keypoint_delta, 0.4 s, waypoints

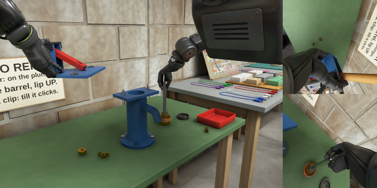R 103 237 947, 0 100 -1, -67 1 75, 0, tips 5 37 101, 24 47 104, 5 45 104, -9 36 47, -18 35 42. L -279 65 666, 15 7 99, -9 -99 8, 81, tips 13 10 103, 19 -95 102, 4 -94 105, -9 -96 100, -24 -82 89. Base. Camera 414, -1 27 96, 100 2 0

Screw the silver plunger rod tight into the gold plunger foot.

R501501499497500498502500502t511524488i493486495m499487493r500500500l501499501 L501498499499503500502493502t503457500i497547504m501532500r500523505 B500500500
